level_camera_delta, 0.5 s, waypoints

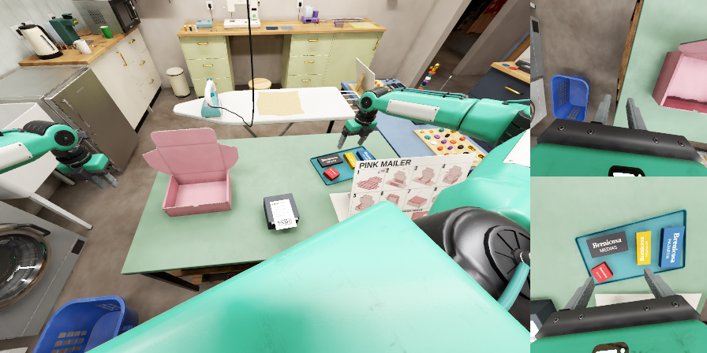R 378 529 597, -2 100 2, 97 1 25, 92. L -543 499 356, -1 100 -1, 99 1 12, 29. Base. Head -25 52. Camera 687, 0 79 62, 100 0 0

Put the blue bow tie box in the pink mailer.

R662541561499503499500 L500500500 B500500500
